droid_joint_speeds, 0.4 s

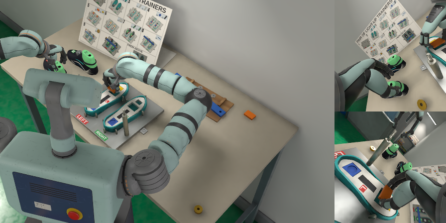R joints 95 42 -69 98 96 -67 37, 534 41 66, 0 0 -100, 50 86 0, 35, tips 12 15 104, 18 62 105, 3 63 105. L joints 109 90 -81 122 102 -74 73, 518 238 156, 0 -1 -100, -98 18 -1, 31, tips 12 -18 105, 18 -61 106, 3 -61 105. Torso joints 163. Base. Camera -444 -414 1195, 62 15 -77, 24 -97 1

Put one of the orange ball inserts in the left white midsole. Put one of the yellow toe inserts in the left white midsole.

[0.00, 0.00, 0.00, -0.01, 0.01, -0.01, -0.01, 0.75, 0.000, 0.000, 0.000, 0.000, 0.000, 0.000, 0.000, 0.000, 0.000, -0.37, 0.32, -0.07, -0.25, -0.24, 0.30, -0.21, 0.62, 0.000, 0.000, 0.000, 0.000, 0.000, 0.000, 0.000, 0.000, 0.000, 0.000, 0.000, 0.000, 0.000]
